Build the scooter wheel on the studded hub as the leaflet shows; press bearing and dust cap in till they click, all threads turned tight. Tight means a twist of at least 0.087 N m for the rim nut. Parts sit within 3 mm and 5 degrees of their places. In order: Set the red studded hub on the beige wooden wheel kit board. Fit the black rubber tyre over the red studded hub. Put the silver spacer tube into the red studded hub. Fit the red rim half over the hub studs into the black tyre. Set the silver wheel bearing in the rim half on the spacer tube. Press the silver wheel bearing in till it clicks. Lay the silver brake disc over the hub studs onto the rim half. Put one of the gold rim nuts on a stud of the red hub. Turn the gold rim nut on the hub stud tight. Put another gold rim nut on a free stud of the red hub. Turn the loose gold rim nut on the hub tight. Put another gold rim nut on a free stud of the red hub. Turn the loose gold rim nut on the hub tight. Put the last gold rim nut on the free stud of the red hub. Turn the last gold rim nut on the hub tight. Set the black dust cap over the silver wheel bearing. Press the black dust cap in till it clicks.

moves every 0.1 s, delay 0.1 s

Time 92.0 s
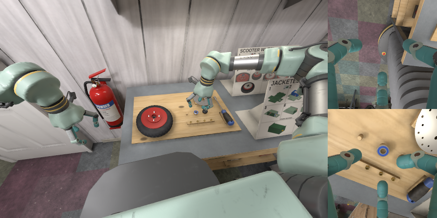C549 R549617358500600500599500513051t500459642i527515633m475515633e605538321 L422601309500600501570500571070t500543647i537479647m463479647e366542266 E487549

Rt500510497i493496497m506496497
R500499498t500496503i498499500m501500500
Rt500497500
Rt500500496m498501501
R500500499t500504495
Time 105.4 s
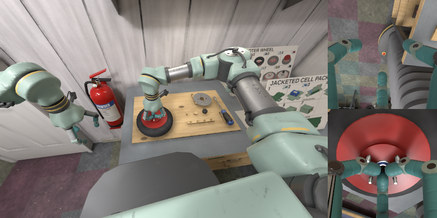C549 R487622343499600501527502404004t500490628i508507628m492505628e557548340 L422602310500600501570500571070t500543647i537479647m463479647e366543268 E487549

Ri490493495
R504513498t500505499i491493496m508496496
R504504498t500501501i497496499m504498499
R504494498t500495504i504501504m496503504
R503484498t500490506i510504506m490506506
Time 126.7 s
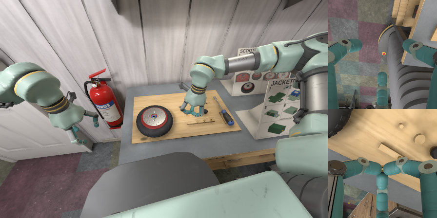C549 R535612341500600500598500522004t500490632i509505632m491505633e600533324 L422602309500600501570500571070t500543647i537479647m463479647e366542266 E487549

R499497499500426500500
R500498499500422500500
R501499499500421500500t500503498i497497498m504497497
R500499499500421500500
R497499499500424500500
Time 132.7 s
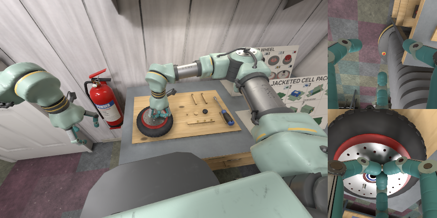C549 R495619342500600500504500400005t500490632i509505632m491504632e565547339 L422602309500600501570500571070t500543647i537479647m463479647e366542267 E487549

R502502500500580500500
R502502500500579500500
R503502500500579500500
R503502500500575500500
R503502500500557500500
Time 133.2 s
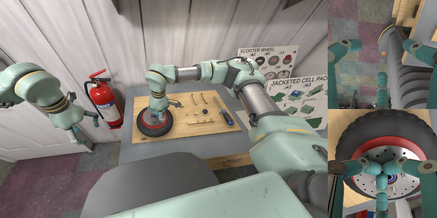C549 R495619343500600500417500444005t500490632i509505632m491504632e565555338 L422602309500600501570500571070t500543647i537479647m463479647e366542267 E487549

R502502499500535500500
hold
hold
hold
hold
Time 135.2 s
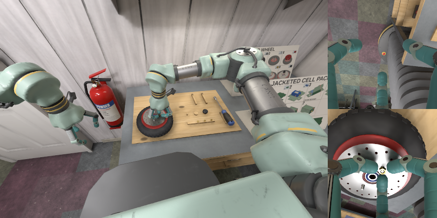C549 R495620342500600500530500405016t500484632i514508632m486508632e565547338 L422602309500600501570500571070t500543647i537479647m463479647e366542266 E487549

R501499499500418500500
R501499499500418500500
R501499499500418500500
R501499499500419500500
R501499499500419500500
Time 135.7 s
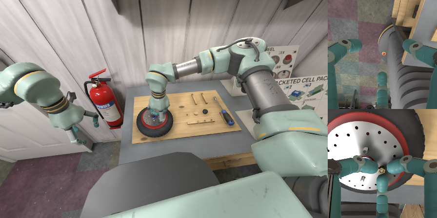C549 R495620342500600500598500479016t500484632i514508632m486508632e563541338 L422602309500600500570500571070t500543647i537479647m463479647e366542266 E487549

R501499499500419500500
R502499499500419500500
R502498499500418500500
R502498499500418500500
R501498499500418500500
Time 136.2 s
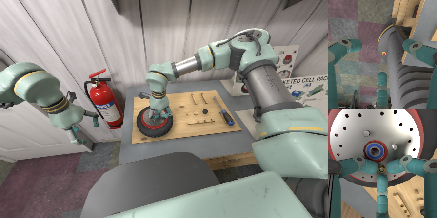C549 R496619342500600500567500574016t500484632i514508632m486508632e561536337 L422602309500600501570500571070t500543647i537479647m463479647e366542266 E487549

R501499499500419500500
R501499499500419500500
R501499499500423500500
R501499499500442500500
R501499500500464500500
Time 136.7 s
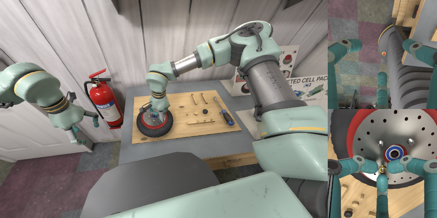C549 R496620342500600500471500596016t500484632i514508632m486508632e560531337 L422602309500600501570500571070t500543647i537479647m463479647e366542266 E487549

hold
R501499499
hold
hold
R501499499500496500500t500504500i497498500m503498500
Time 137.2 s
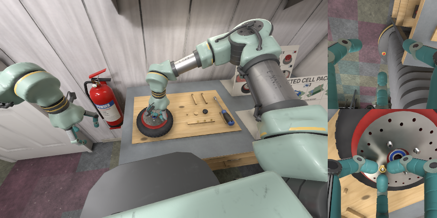C549 R495620342500600500451500587016t500484632i514508632m486508632e559530336 L422602309500600501570500571070t500543647i537479647m463479647e366542266 E487549

R501499499500493500500m504498500
R501499499500490500500t500504500i496498500m504498500
R501499499500491500500t500504500i496498500m504498500
R501499499500499500500t500504500m504498500
R502499499500512500500t500499500i501500500m504498500
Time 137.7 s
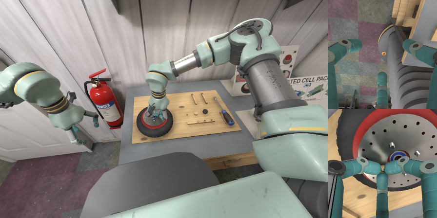C549 R495619342500600500443500582006t500489633i510506632m491505633e559530336 L422602309500600501570500571070t500543647i537479647m463479647e366542266 E487549

R502499499500534500500t500501499i498498498m502499498
R501500499500554500500t500503497i495497496m504497496
R501499499500569500500t500504498
R501499499501577500500
R501499499501580500500i495498498
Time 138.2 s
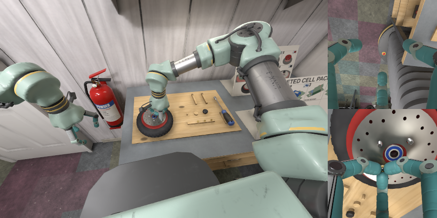C549 R495619342500600500492500600005t500489632i510506632m492504632e560532337 L422602309500600500570500571070t500543647i537479647m463479647e366542266 E487549

R501499500501581500500
R501499500500581501500i495497497
R501500500500581501500t500504498m505498497
R502500500500582501500t500505497i495497496m506498496
R502500500501582500500i494496496m507497496
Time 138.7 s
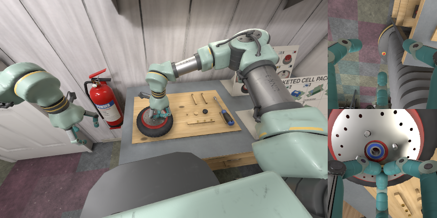C549 R495619342500600500587500548005t500489632i509505632m491504632e562537338 L422602309500600501570500571070t500543647i537479647m463479647e366542266 E487549

R502500500500582500500t500506496i493496495m507497495
R502500500500582500500t500507496i493495495m508496495
R502500501500582500500t500507495i492495494m509496494
R502500501500582500500
R502500501501581500500t500508494i491494492m510495492
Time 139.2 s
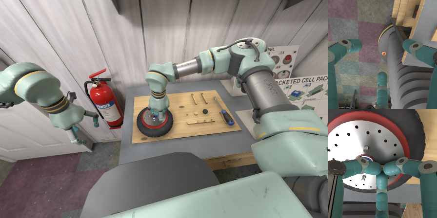C549 R495619342500600500590500457004t500489632i509505632m491504632e563541338 L422602309500600501570500571070t500543647i537479647m463479647e366542267 E487549

R502500501501581500500
R502500500501581500500t500509494i490493492m512494491
R502500500500582500500i489492491m513494490
R503499500500582500500t500510493i489492490
R503500500500582500500
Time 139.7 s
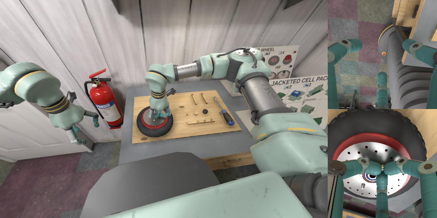C549 R495619342500600500509500400004t500490632i509506632m491505632e565547339 L422602309500600501570500571070t500543647i537479647m463479647e367542267 E487549

R503499500500582500500
R503499500500582500500
R503499500500582500500
R503499499500578500500
R502499499500558500500
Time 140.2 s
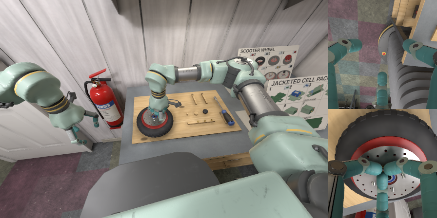C549 R495619342500600500413500451004t500490632i509506632m491505632e566556338 L422602309500600501570500571070t500543647i537479647m463479647e367542266 E487549

R502499499500536500500
hold
hold
hold
hold
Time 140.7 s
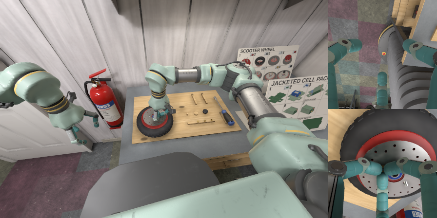C549 R495619342500600500402500481004t500490632i509506632m491505632e566559338 L422602309500600501570500571070t500543647i537479647m463479647e366542266 E487549

R502500499500505500500t500507495i491492493m510494492
R502500499500508500500t500502499i497497498m504498498
R502500499500504500500t500499500i501500500m499500500
R502500499500493500500t500498500i502501500m498501500
R502500499500470500500t500496500i503502500m497502500
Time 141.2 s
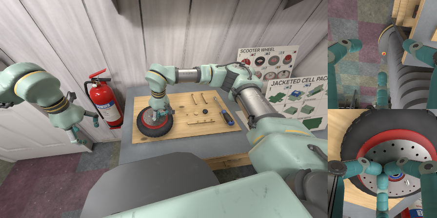C549 R496619342500600500401500485006t500490632i510507632m491505632e566559338 L422602309500600501570500571070t500543647i537479647m463479647e366542266 E487549

R502500499500448500500t500495500i504503500m496502500
R501499499500431500500m496502500
R501499499500423500500i502501500
R500498499500420500500t500499500i501499500
R500498499500419500500
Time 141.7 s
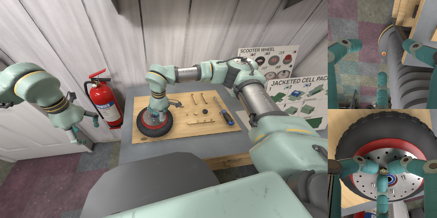C549 R496620342501600500433500426015t500485632i513509632m486508632e565555338 L422602309500600500570500571070t500543647i537479647m463479647e366542266 E487549

R501498499500419500500
R501499499500419500500
R501499499500419500500
R501499499500418500500
R501499499500418500500
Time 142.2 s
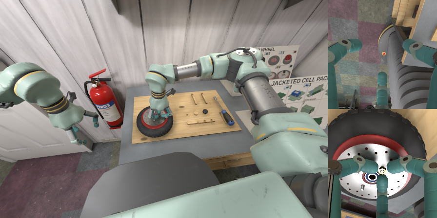C549 R495620342500600501530500405016t500484632i514508632m486508632e564547338 L422602309500600501570500571070t500543647i537479647m463479647e366542266 E487549

R501499499500418500500
R501499499500419500500
R501498499499419500500
R501499499500419500500
R501498500500419500500
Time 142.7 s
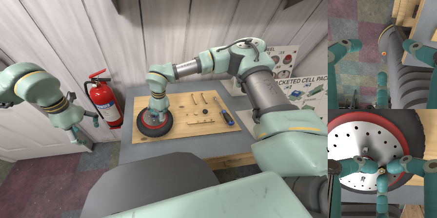C549 R495620342500600500599500489016t500484632i514508632m486508632e563540338 L422602309500600501570500571070t500543647i537479647m463479647e366542266 E487549

R501499499500418500500
R502498499500418500500
R502499499500418500500
R502499499500419500500
R501499499500419500500
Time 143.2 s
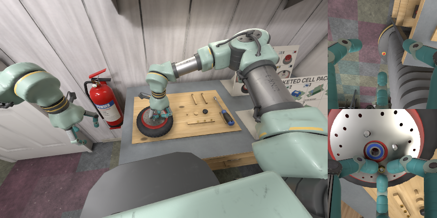C549 R496620342500600500567500574016t500484632i514508632m486508632e561536337 L422602309500600501570500571070t500543647i537479647m463479647e366542266 E487549

R501499499500419500500
R501498499500419499500
R501498499500422500500
R501499499500442500500
R501499500500464500500
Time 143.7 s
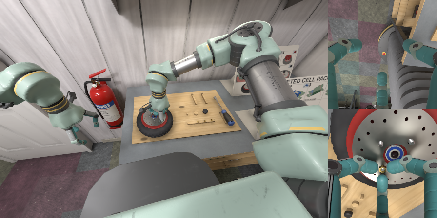C549 R496620342500600500471500596016t500484632i514508632m486508632e560531337 L422602309500600501570500571070t500543647i537479647m463479647e366542266 E487549

R501499499
hold
hold
hold
R501499499500496500500t500504500i497498500m503498500
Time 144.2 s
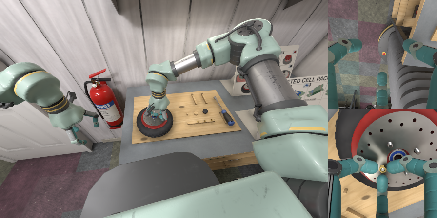C549 R496620342500600500451500587016t500484632i514508632m486508632e559530336 L422602309500600501570500571070t500543647i537479647m463479647e366542266 E487549

R501499499500493500500t500505500i496498500m504498500
R501499499500490500500i496498500m504498500
R501499499500491500500t500504500i496498500m504498500
R501499499500499500500t500499500i501500500m504498500
R501499499500512500500i501500500m504498500
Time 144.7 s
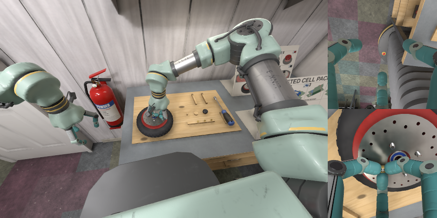C549 R495620342500600500443500582006t500489633i510506633m491505633e559530336 L422602309500600501570500571070t500543647i537479647m463479647e366542266 E487549

R501499500500534500500t500502499i497498498m502499498
R501499499500554500500t500505498i494497497m504498497
R501499499500569500500
R501499499501577501500
R501500500501580501500m504498497
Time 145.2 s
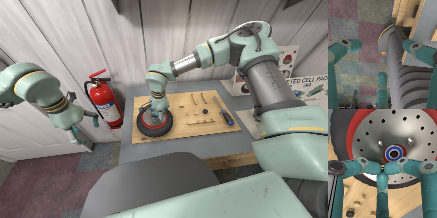C549 R495620342501600500492500600005t500489633i510506632m492505632e559532337 L422602309500600501570500571070t500543647i537479647m463479647e366542266 E487549

R501500500501581501500
R501500500500581500500
R502500500500581500500
R502500500500582500500
R502500500500582500500
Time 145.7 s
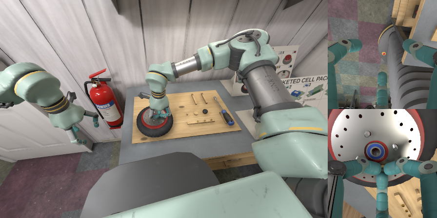C549 R495620342500600500582500557005t500489633i509506632m491505632e561536338 L422602309500600501570500571070t500543647i537479647m463479647e366542266 E487549

R502500500500582500500
R502500500501582500500
R502500500501582500500e504512501
R502500500501582500500
R502500500500581500500
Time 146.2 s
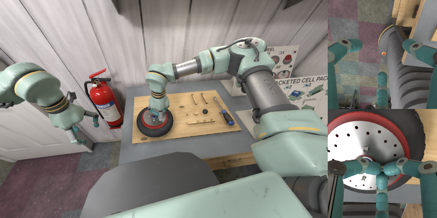C549 R495619342500600500590500457005t500490633i509506632m491505632e563541338 L422602309500600501570500571070t500543647i537479647m463479647e366542266 E487549

R502500500500581500500
R502500500500581500500t500504497i497496497m506498496
R502500500500582500500
R502500500501582500500t500505496i495495496m507497495
R502499500501582500500
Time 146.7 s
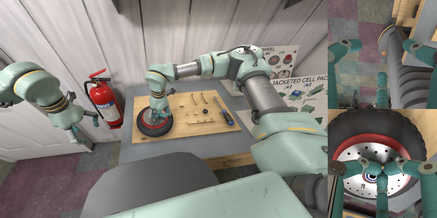C549 R495619342500600500509500400005t500490632i509506632m491505632e564546338 L422601309500600501570500571070t500543647i537479647m463479647e366542266 E487549

R502499500501582500500t500506496i494494495m509496494
R502499500500582501500
R502499500500582501500t500507495i492493494m510495493
R502499500500578501500
R502499499500558500500t500508494i491492492m511494491
